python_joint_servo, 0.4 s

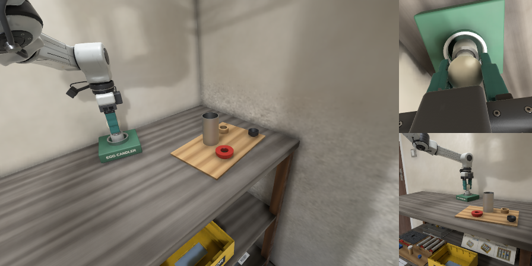R joints 7 63 87 48 -67 -75 78, 801 -359 914, 0 0 -100, -71 71 0, 43. Torso joints 602. Base. Camera 313 96 1202, 31 -82 -49, -94 -33 -5
arm.servo_j([0.127, 1.107, 1.512, 0.834, -1.175, -1.307, 1.355])
arm.gripper.move(0.043)
torso.move(0.602)
base.move(0.000, 0.000, 0.000)

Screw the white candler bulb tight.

arm.servo_j([0.133, 1.108, 1.513, 0.828, -1.179, -1.304, 1.494])
arm.gripper.move(0.055)
